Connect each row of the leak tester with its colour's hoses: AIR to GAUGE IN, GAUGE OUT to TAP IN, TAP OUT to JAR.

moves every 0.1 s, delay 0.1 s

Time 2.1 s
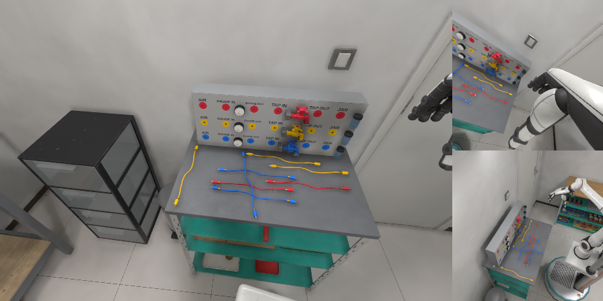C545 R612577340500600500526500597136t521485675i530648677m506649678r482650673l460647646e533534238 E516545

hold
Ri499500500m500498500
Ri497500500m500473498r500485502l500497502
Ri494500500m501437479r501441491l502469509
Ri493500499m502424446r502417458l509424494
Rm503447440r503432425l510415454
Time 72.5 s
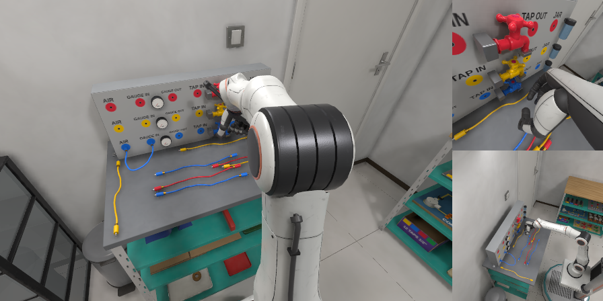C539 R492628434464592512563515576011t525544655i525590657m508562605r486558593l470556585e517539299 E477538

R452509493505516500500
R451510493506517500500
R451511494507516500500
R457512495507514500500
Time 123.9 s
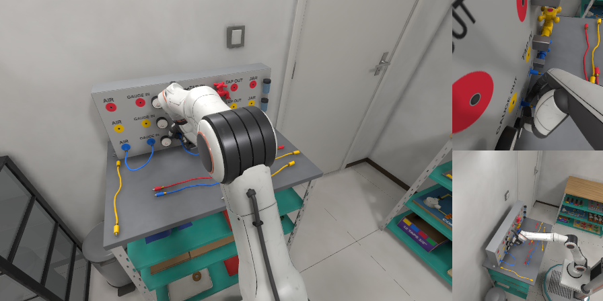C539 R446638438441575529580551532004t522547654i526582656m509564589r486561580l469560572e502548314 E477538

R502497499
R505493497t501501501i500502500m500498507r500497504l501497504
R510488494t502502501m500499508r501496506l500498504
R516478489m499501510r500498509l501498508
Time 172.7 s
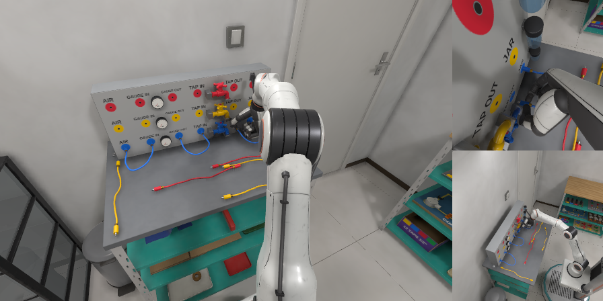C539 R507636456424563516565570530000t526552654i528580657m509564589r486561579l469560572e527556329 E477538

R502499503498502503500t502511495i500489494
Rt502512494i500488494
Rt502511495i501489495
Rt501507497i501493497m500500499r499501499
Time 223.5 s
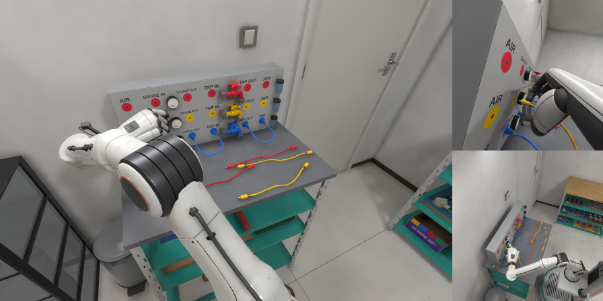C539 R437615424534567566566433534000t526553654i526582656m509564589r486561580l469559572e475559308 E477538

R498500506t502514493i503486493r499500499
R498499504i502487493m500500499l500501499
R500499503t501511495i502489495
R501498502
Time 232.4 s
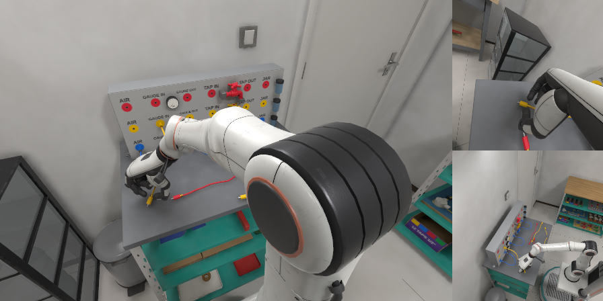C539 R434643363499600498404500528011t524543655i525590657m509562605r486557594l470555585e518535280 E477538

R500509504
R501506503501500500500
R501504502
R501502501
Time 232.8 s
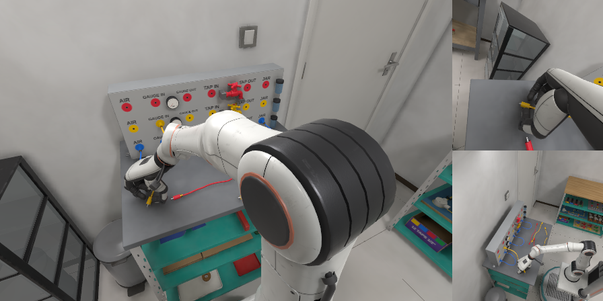C539 R434647364499600499404500529011t524543655i525590657m509562605r486557594l470555585e516536282 E477538

hold
hold
hold
Rt500505500i500495500
hold
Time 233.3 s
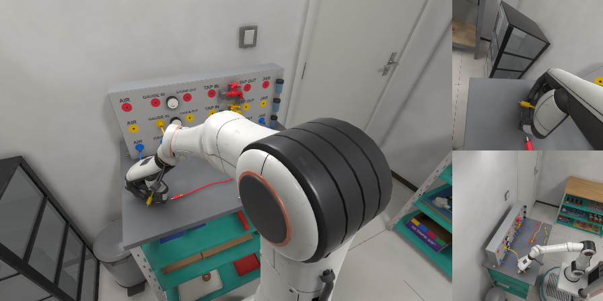C539 R434647365499600499404499529009t524544655i525589657m509562605r486557594l470555585e516536282 E477538

Ri500495500
Rt501503500i501495500
Rt500502500i500495500
Rt500503500i501495500
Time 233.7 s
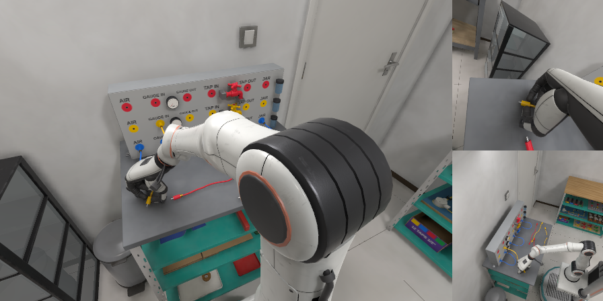C539 R434647365499600499404499529002t524549655i526583657m509562605r486557594l470555585e516536282 E477538

Rt500499500i500499500
Rt501503498i501495497m500500498r500500498l500500498
Rt501509495i501491494m500499495r500500496l501500496
Rt501513494i502488493r500500496
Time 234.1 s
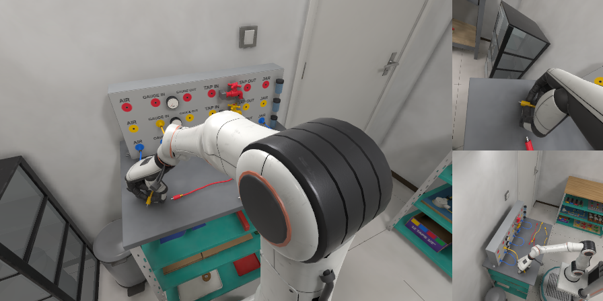C539 R434647365499600499404499529000t525550654i526580656m509562603r486557592l470555583e516536282 E477538

Rm500500495r500500496l501501496
Rt502512495i502489495m500500495r500500496l501501496
Rt502512495r500500496
Rm500500496r500501496l500501497
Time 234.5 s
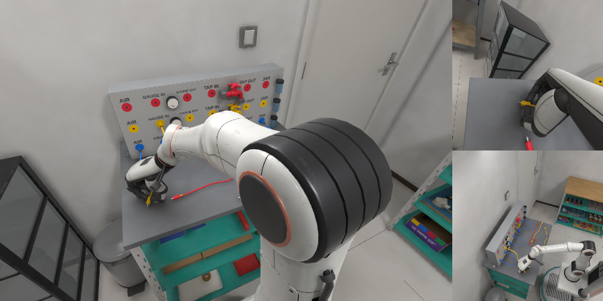C539 R434647365499600499404499529000t524551654i526579656m509561597r486557587l470556578e516536282 E477538

Rm500500496r500501496l500501497
R499492500500502501500
R495478500499506503500m500501496r499501497l500501497
R490465501498512505500
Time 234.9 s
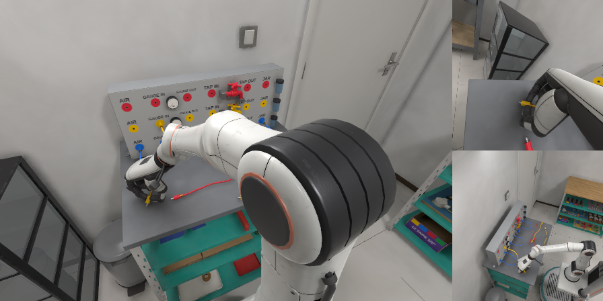C539 R433643365497600498406498533000t524551654i526579656m509562592r486558582l470558574e517536280 E477538

R486457502497517506500m500501497r499502498l500501498
R482455502496521508500m500502498l500501499
R481458502496522509500
R482463503496522510500r500502499
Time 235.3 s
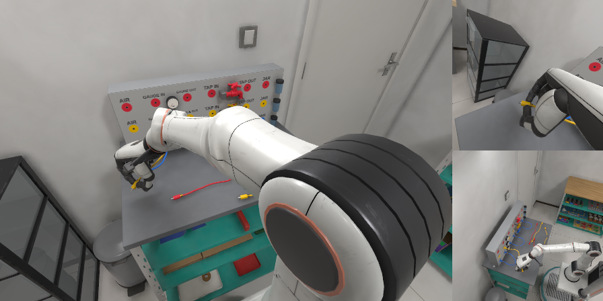C539 R424625366485599495420491559000t524551654i526579656m509564589r486559580l469559573e522535273 E477538

R483468504496521510500
R484474505497519509500
R485479506498518508500
R488484506498517507500
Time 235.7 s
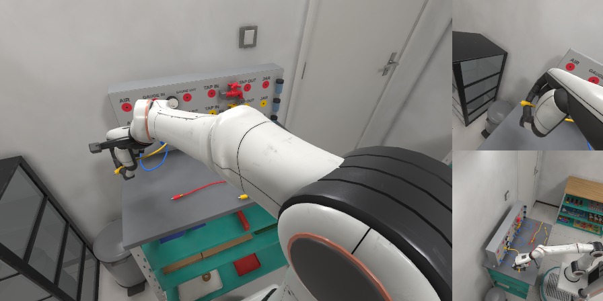C539 R416613368471596497442485580000t524551654i526579656m509564589r486561580l469559572e524535270 E477538

R490488507497516506500
R492490508497515506500
R494493509498515505500
R495495510499516504500
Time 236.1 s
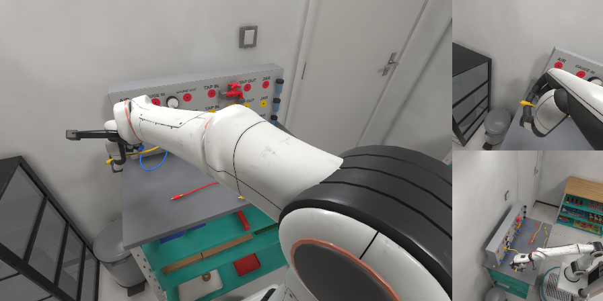C539 R412609371463593500463485592000t524551654i526579656m509564589r486561580l469559572e524535270 E477538

R497497512499516504500
R498498514499517504500
R498499517499519503500
R496499518499521502500
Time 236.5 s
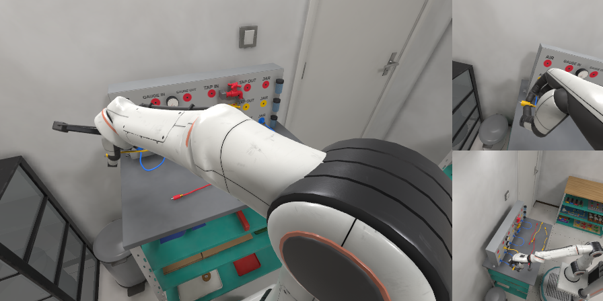C539 R410608378459591508488486598000t524551654i526579656m509564589r486561580l469559572e521535273 E477538

R495499520500524501500
R495500521501526501500
R495500520501526500500
R496500519502526500500
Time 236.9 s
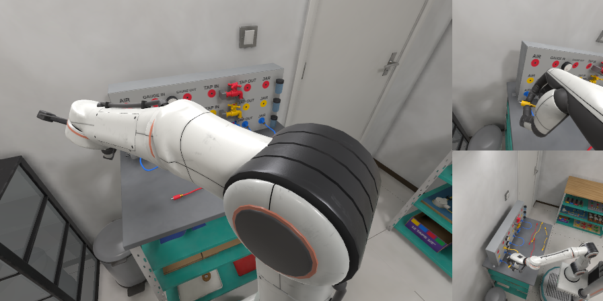C539 R408609387463590522524487596000t524551654i526579656m509564589r486561580l469559572e511536280 E477538

R498500519502526500500
R502502520502527500500t503513494
R505504521502527499500
R507506522503526498500
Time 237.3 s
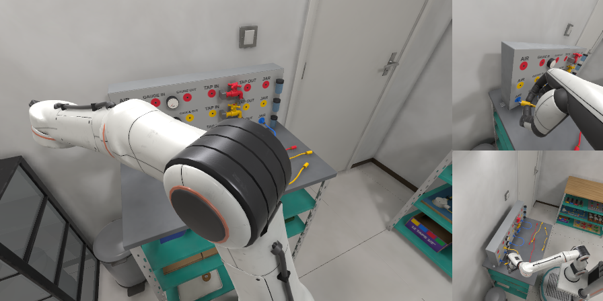C539 R408609397475589537559484579000t525551654i526579656m509564589r486561580l469559572e495541289 E477538

R508508523504525496500
R508509521506523494500
R507510519508521492500
R505509515509517492500
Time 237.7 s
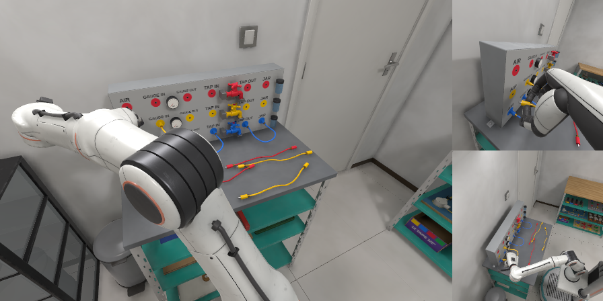C539 R412612407497587550580472553000t525551654i526579656m509564589r486561580l469559572e479552299 E477538

R504508512508514492500
R504506509506510493500
R503506506504507495500
R503504503503504497500
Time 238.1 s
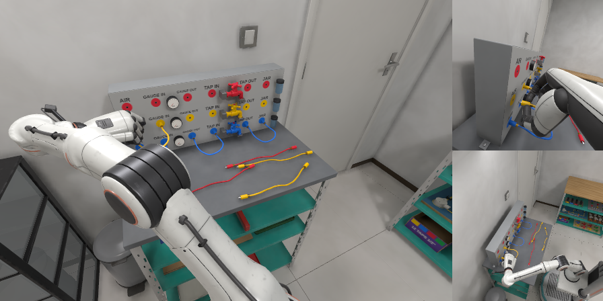C539 R414614412513581557584460537000t525551654i526579656m509564589r486561580l469559572e469562305 E477538

R503502501
R502500500500501499500
hold
hold
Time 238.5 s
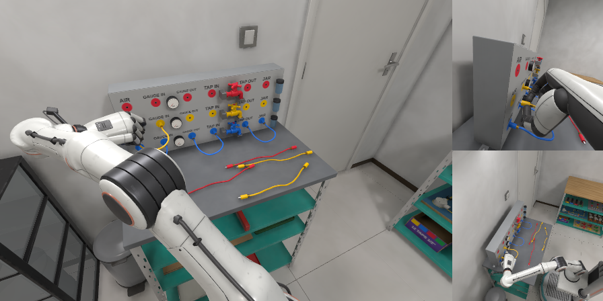C539 R414615412516580558583458535000t525551654i526579656m509564589r486561580l469559572e467564306 E477538

hold
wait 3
R500499505501502501500t503515493i503487494m500500501
R499500509502503501500t504524487i505479488
R498501509t504525486i504477486
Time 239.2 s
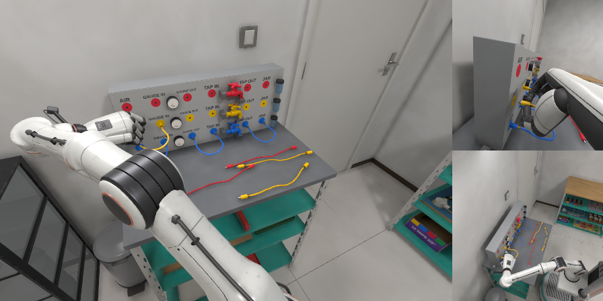C539 R414615414516579559585458533000t525551654i526579656m509564589r486561580l469559572e465566308 E477538

R499499506t504526486i505476486
R499498504
R500499503m500500499
R500499502501501500500
